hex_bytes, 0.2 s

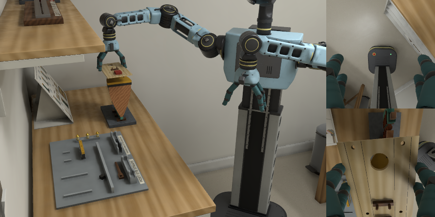R -257 533 1687, 0 100 0, 95 0 32, 106, tips 18 -62 131, 19 61 132, -19 64 131, -19 -60 132. L 287 511 1172, 0 100 0, -91 0 42, 112, tips 19 66 131, 19 -66 131, -19 -66 131, -19 66 131. Base. Camera 822, 0 41 91, 100 1 0

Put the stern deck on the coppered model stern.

9508688058008008002F2800800800800800800800800800800800800800800800800800800000800800800800800800800800800800800800800800800
